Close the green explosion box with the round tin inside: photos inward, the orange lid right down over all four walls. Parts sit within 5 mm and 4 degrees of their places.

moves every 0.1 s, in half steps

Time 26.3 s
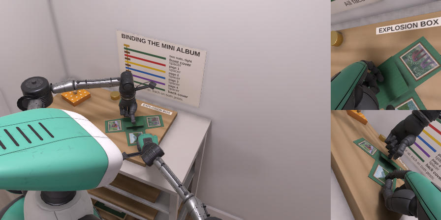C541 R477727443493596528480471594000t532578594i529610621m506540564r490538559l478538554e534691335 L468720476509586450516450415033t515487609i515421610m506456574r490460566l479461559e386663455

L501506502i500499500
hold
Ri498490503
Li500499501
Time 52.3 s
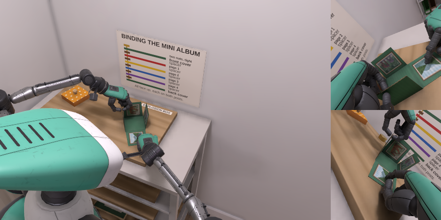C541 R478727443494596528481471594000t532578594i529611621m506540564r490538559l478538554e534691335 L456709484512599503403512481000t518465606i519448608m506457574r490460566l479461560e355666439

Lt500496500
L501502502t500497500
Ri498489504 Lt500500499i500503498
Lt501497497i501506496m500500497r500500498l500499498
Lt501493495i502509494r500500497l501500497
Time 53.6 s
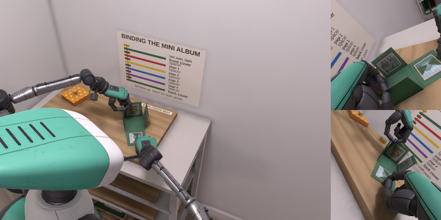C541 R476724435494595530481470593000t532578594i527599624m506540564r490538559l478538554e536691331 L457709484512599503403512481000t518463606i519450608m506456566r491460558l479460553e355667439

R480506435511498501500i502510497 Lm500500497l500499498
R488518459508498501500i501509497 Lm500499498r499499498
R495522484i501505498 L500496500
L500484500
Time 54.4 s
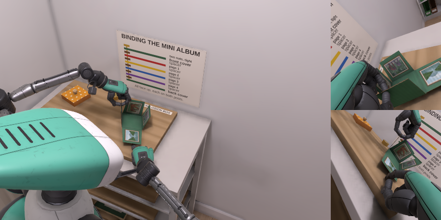C541 R474727428492593535480464591000t532578594i529610621m506540564r490538559l478538554e537697322 L456700484512599503403512481000t518463606i519450608m506455563r490457556l478458551e355666439

L500478500
hold
L502496499
hold
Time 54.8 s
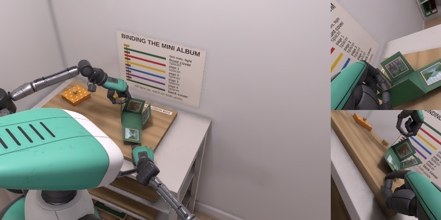C541 R474727428492593535480464591000t532578594i529610621m506540564r490538559l478538554e537697322 L457698484512599502403512481000t518463606i519450608m506455563r490457556l478458551e355666440

L500500500
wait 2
L499500498
L498500497
hold
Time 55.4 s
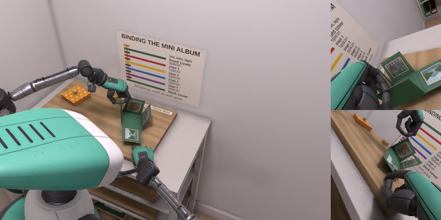C541 R474727428492593535480464591000t532578594i529610621m506540564r490538559l478538554e537697322 L456698484512599502403512481000t518463606i519450608m506455563r490457556l478458551e355666440

hold
hold
R497500512503500500500e497496512
R495502526
R493502530
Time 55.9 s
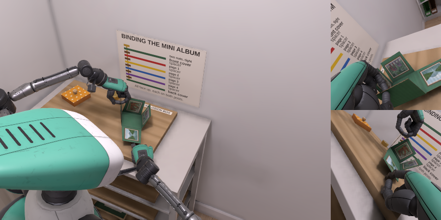C541 R473728431492593536480463591000t532578594i529610621m506540564r490538559l478538554e537696324 L456698484512599502403512481000t518463606i519450608m506455563r490457556l478458551e355666440

R494500525503500500500 L500502500
R497488520 L500512500
R498478517503500500500 L500524500
R498474514503500500500 L500532500
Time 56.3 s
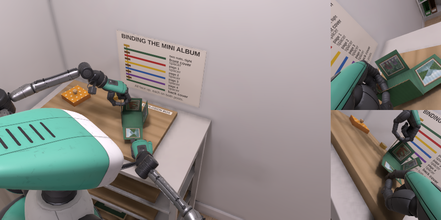C541 R472725435492592537480462590000t532578594i529609621m506540564r490538559l478538554e535696328 L456702484512599502403512481000t517463606i519450608m506455563r490457556l478458551e355666439

R497480510 L500534500
R499488506 L499532498
R501494504 L499528498
R504488515503500500500i500501500 L500520500
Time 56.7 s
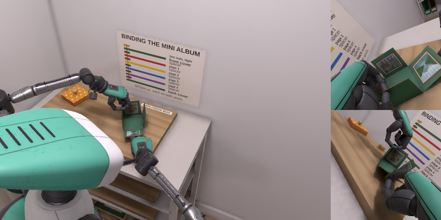C541 R472723437492592538480461590000t532578594i529609621m506540564r490538559l478538554e535695329 L456708484512599502403512481000t517463606i519450608m506455563r490457556l478458551e354666439

R506478528 L500514500
R510474540503500500500 L502508499
R512474546503500500500
R513482540
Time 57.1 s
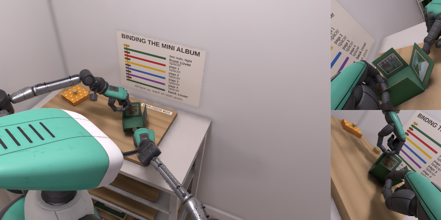C541 R474718445491591539480460589000t532578594i529610621m506540564r490538559l478538554e534692334 L456709484512599503403512481000t517463606i519450608m506455563r490457556l478458551e354666439

R510486530
hold
R501496504
hold
R501500502
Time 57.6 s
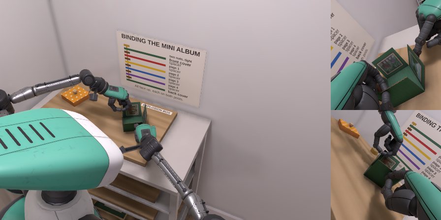C541 R475716448492591540480460589000t532578594i529610621m506540564r490538559l478538554e533690336 L456709484512599503403512481000t517463606i519450608m506455563r490457556l478458551e354666439

R498500504500502500500
R487502515500506500500
R476506528500510500500e474508532
R474518542500510500500e466508538
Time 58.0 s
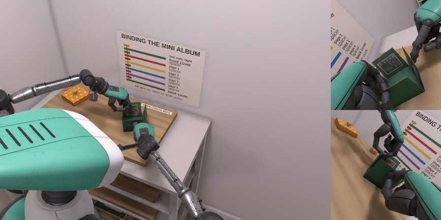C541 R473717451493591540484460590000t532578594i529610621m506540564r490538559l478538554e530691340 L456709484512599503403512481000t517463606i519450608m506455563r490457556l478458551e354666439

R481530547
R488540540
R492542529
R495536516
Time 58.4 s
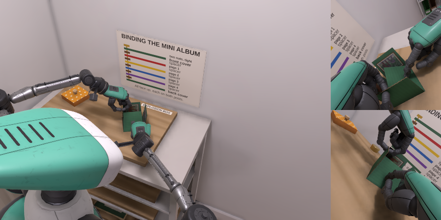C541 R470724459494591540486460590000t532578594i529611621m506540564r490538559l478538554e524694346 L456709484512599503403512481000t517463606i519450608m506455563r490457556l478458551e354666439

R496526508
R500514503i500499500
hold
Ri500498501
